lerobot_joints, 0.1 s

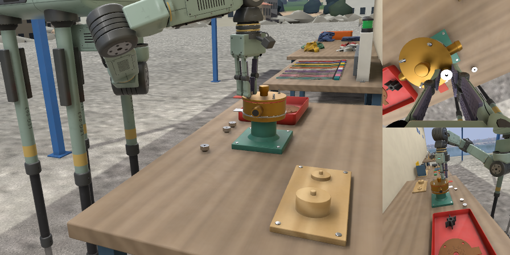R joints 66 113 -69 112 -60 99 82, 628 -22 164, 0 1 -100, -49 -87 -1, 23. Torso joints 583. Base. Camera 900 -967 350, -41 86 -29, 91 42 -5
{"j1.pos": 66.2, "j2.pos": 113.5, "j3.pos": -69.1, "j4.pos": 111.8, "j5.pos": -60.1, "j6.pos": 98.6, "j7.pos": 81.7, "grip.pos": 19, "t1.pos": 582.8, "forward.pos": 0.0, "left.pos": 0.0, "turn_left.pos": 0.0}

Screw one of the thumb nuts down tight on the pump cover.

{"j1.pos": 66.4, "j2.pos": 114.5, "j3.pos": -69.5, "j4.pos": 111.5, "j5.pos": -59.3, "j6.pos": 98.4, "j7.pos": 111.4, "grip.pos": 16, "t1.pos": 581.1, "forward.pos": 0.2, "left.pos": -0.1, "turn_left.pos": 0.0}
